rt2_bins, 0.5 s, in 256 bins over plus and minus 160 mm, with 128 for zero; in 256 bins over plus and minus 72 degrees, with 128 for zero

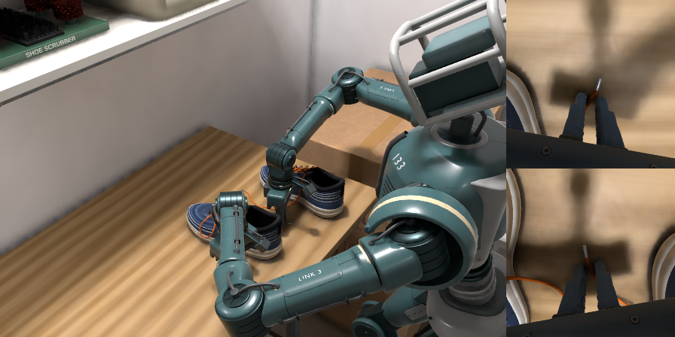R 424 -78 16, -1 -1 -100, -11 99 -1, 14. L 449 151 18, 0 1 -100, 39 92 1, 14. Base. Camera 24 884 919, 37 -73 -57, -90 -43 -3

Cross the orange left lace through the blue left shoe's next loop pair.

0 128 128 124 128 128 128 255 128 128 128 128 128 128 255 128 128 128
